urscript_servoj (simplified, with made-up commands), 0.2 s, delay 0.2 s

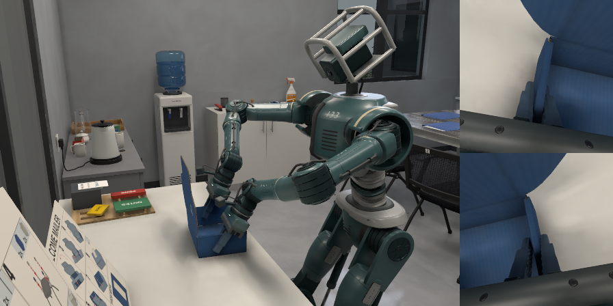R joints 91 31 -116 106 52 -62 90, 506 -111 47, 48 0 -88, 2 -100 0, 14. L joints 80 32 -109 108 37 -68 94, 503 107 29, 57 1 -82, 1 -100 0, 9. Torso joints 405. Base. Camera 695 1236 635, -20 -94 -26, -98 21 -2
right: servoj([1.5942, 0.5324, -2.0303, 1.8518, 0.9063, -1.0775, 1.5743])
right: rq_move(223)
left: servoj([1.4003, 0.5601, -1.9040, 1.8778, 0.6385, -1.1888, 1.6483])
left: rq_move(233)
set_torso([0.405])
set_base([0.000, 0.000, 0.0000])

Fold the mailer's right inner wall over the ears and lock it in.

right: servoj([1.5666, 0.5390, -2.0636, 1.8895, 0.7222, -1.0807, 1.7027])
right: rq_move(238)
left: servoj([1.4022, 0.5608, -1.9035, 1.8800, 0.6389, -1.1833, 1.6434])
left: rq_move(240)
set_torso([0.403])
